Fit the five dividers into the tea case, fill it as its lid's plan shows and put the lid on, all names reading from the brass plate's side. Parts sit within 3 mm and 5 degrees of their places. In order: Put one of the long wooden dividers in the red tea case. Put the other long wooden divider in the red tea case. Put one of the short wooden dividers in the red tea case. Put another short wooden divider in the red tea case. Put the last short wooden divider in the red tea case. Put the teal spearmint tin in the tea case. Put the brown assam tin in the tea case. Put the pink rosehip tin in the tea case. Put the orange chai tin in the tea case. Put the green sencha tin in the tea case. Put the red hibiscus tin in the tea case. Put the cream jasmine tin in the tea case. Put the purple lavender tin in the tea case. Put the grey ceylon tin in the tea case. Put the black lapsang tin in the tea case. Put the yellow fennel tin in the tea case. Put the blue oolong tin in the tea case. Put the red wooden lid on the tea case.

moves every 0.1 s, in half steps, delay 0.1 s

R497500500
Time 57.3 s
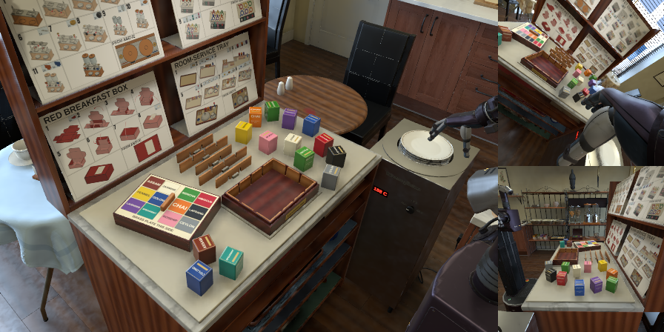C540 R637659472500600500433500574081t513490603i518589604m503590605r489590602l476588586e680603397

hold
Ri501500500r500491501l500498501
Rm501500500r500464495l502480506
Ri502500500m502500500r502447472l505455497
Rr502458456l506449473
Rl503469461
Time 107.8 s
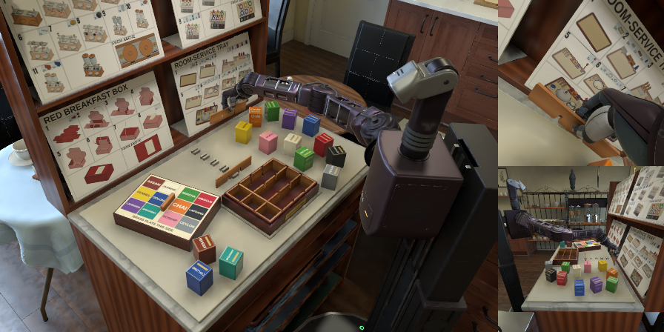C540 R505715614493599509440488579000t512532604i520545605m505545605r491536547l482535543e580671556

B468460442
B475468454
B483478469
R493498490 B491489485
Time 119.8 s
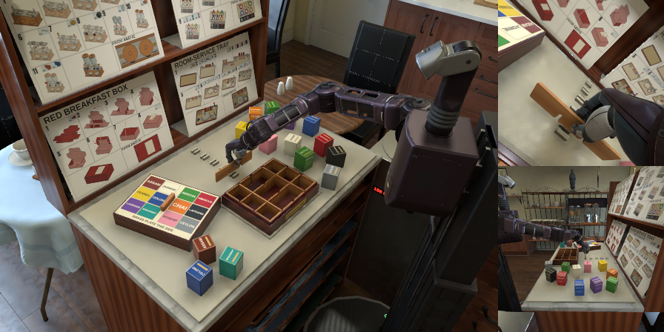C540 R494724533500600500422500563000t513532604i520545605m506544605r492533551l482533545e570666552

R539440465499448499500i499493497r500500498l500501498e539450540
R549462458500434497500
R550478454500430500500
R550490454500430500500r500501499l500501499
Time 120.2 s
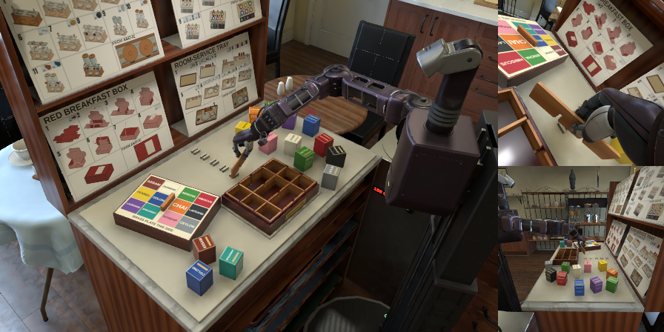C540 R504715524500600501402500519000t513532604i520545605m506545605r492533549l482534544e579659560

R547494454499430499500
R549498453499430499500
R550500454500430500500
R552502456500430500500r499501499
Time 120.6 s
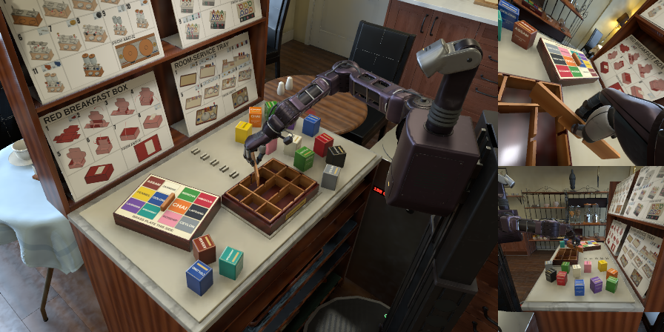C540 R513715516500600501403500475000t513532604i520545605m506545605r492534548l482535543e586658565

R549504456499432499500
R546508456499434499500
R542514460499440499500
R530520471500454500500
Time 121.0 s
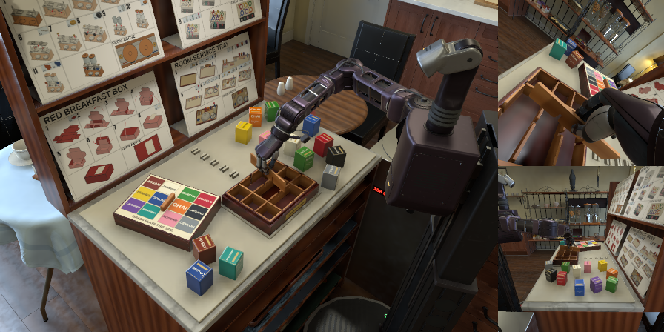C540 R523716508500600501425501434000t513532604i520545605m506545605r491535547l482535543e588658566

R520522481500470500500
R510514490
R504504496499496499500
hold
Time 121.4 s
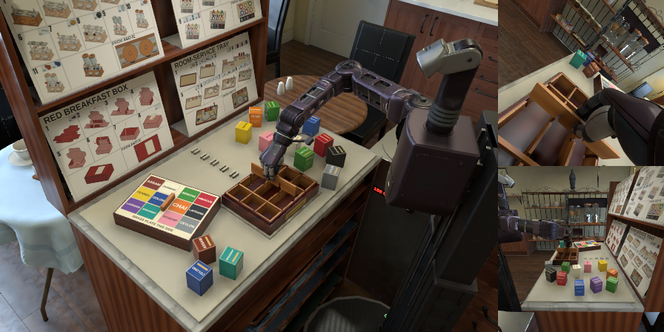C540 R525719506500600500435501424000t513532604i520545605m506545605r491535547l482535543e588659566

R500500497
R500500497501500501500
R501504496503500509500
R501508496504500516500
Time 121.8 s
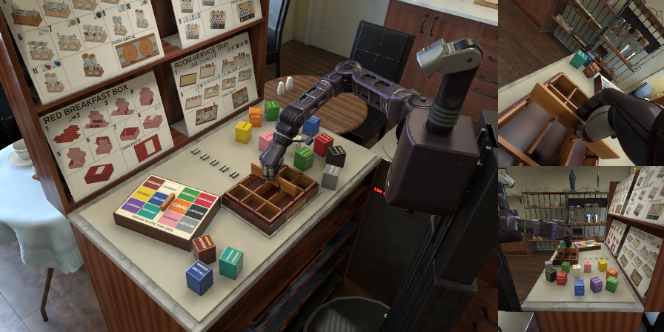C540 R525720506498600501435499424000t513532604i520545605m506545605r491535547l482535543e588659566

R503510497504500513500
R504512496
R503510494
R503510494
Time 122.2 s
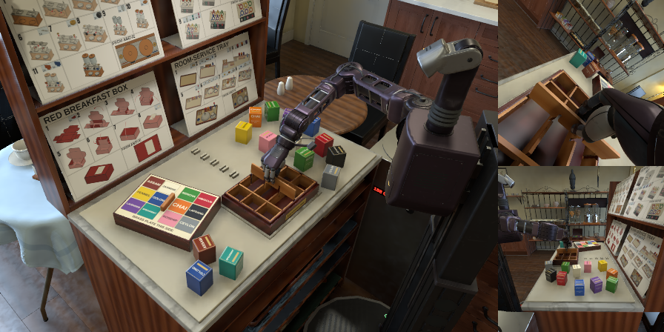C540 R525722505492600503435497424000t513532604i520545605m506545605r491535547l482535543e589661566

R501510496
R501510499499500499500
R500510500497500497500
R499508501496500496500e497496500
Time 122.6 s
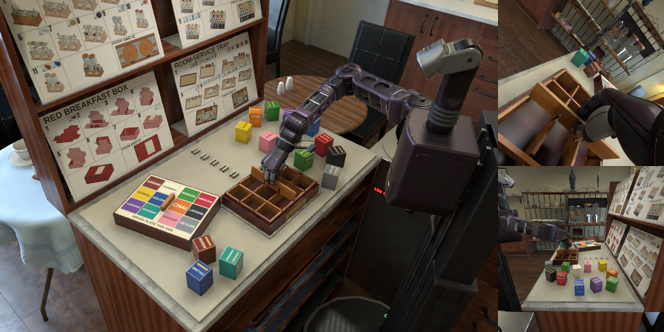C540 R525724505493600502435497424000t513532604i520545605m506545605r491535547l482535543e589662566

R499506499496500496500
R497504497497500497500
R500506497
R503508500
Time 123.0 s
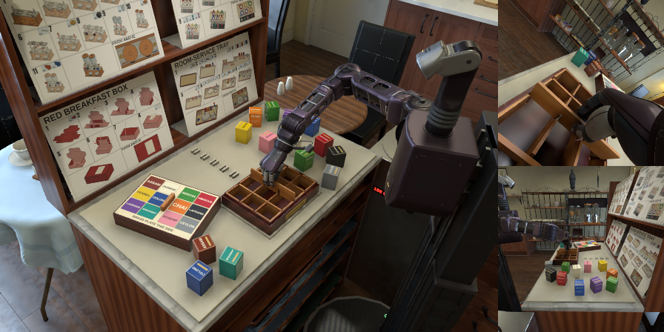C540 R525726505496600499435497424000t513532604i520545605m506545605r491535547l482535543e588662566

R503508500
R500510497
R500512497
R500512497
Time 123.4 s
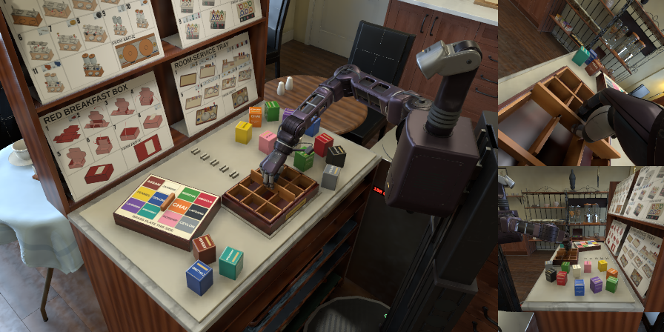C540 R525728505496600499435497424000t513532604i520545605m506545605r491535547l482535543e588663566

R501510499
R501510499
R500510497
R501512496
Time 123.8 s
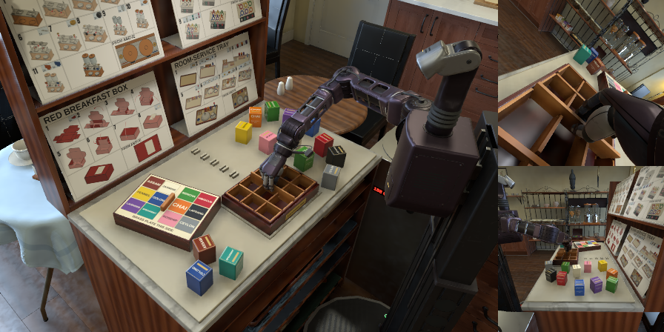C540 R525731505496600499435497424000t513532604i520545605m506545605r491535547l482535543e587665565

R503512497
R501510499
R500510497
R500510497
